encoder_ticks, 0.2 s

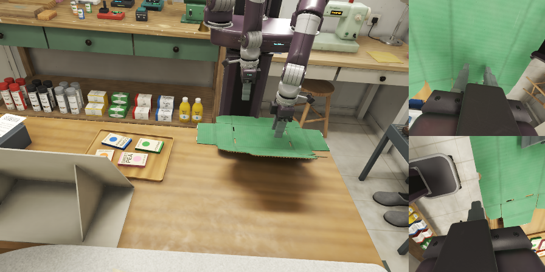R joints -23 19 44 109 -1 0 -65, 351 -64 898, 13 6 -99, 99 -2 13, 0. L joints -18 53 24 70 0 33 -72, 506 45 858, 0 0 -100, -100 0 0, 36. Torso joints 769. Base. Camera 1343 -243 1473, -78 2 -62, -3 100 7
1782,2269,2545,3284,2037,2048,1310,0,1844,2654,2319,2840,2049,2429,1227,36,769,0,0,2048

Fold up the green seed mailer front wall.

1710,2293,2607,3281,2052,1858,1362,0,1850,2708,2296,2783,2046,2449,1228,36,769,0,0,2048
